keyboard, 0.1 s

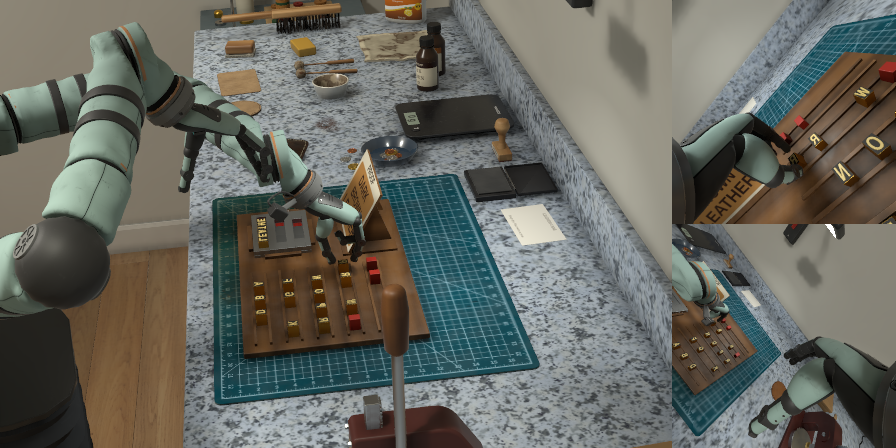R -181 626 1247, 0 100 0, 96 0 27, 81, tips 13 -10 103, 18 89 104, 3 90 105. L -48 907 1508, 0 100 0, -99 0 -10, 12, tips 13 -22 104, 13 -56 105, 5 -36 63. Base. Camera 952, -3 49 87, 100 6 0

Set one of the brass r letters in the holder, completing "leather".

L> a1 f2 w1
